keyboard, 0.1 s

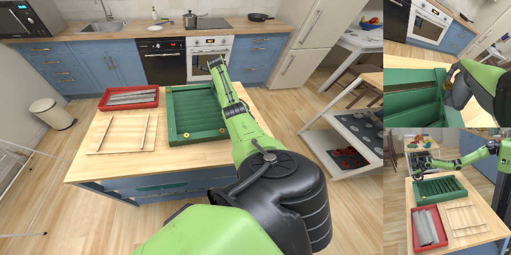R 154 487 709, 0 100 0, 50 0 87, 7, tips 12 32 107, 23 65 109, 6 44 72, -10 41 64. Base. Head -35 52. Camera 541, 0 79 62, 100 0 0

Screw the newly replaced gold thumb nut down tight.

> x7 thumb 1 0 0 index -1 0 0
